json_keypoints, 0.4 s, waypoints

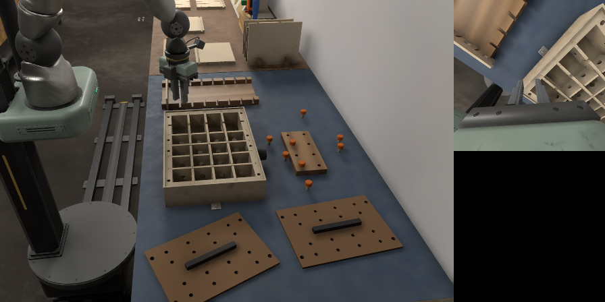R 413 -44 867, 0 0 -100, 69 -72 0, 24. Base. Camera 397 -1096 1458, 12 79 -60, 99 -14 1
{"arm": {"points": [412.7, -43.2, 987.3, 397.2, -27.7, 867.3, 427.9, -59.5, 867.4]}, "base": [0.0, 0.0, 0.000]}

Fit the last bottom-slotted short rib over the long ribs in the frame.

{"arm": {"points": [387.3, 67.8, 985.7, 365.9, 74.5, 865.8, 408.1, 61.2, 865.7]}, "base": [0.0, 0.2, 0.000]}
